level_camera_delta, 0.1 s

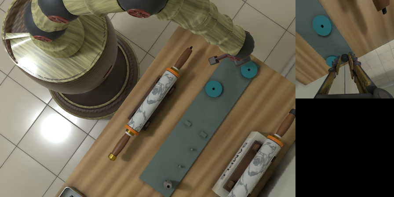R 307 1288 266, 18 98 7, -39 1 92, 26. Base. Camera 1352, -1 100 9, 100 1 0

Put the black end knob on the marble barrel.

R493486509492496511492 B500500500
